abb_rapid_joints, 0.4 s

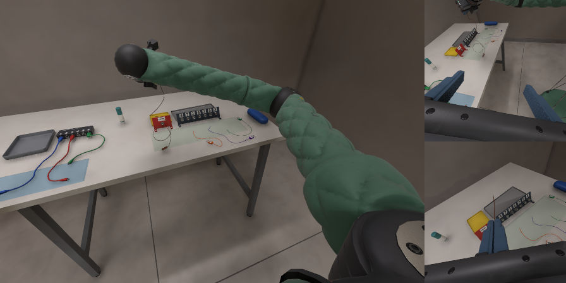R joints 82 39 -68 112 -151 116 85, 837 -218 288, 67 -51 -55, -61 -79 0, 1. L joints 37 46 -4 127 106 -85 140, 609 240 298, 16 -86 -49, -95 0 -31, 110. Torso joints 550. Camera 138 -42 523, 69 -40 -60, -49 -87 1
T_ROB_R: MoveAbsJ [82.3,38.9,-68.2,112.5,-150.8,115.9,84.9], vmax, fine, tool0;
T_ROB_R: g_MoveTo 0.5;
T_ROB_L: MoveAbsJ [37.0,45.9,-3.9,126.6,106.2,-85.2,140.1], vmax, fine, tool0;
T_ROB_L: g_MoveTo 110.0;
Set_torso [549.8];

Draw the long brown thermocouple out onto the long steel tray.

T_ROB_R: MoveAbsJ [98.4,38.8,-83.3,106.7,-138.0,116.0,96.0], vmax, fine, tool0;
T_ROB_R: g_MoveTo 0.0;
T_ROB_L: MoveAbsJ [36.6,45.8,-3.8,126.6,106.1,-85.2,139.9], vmax, fine, tool0;
Set_torso [553.6];
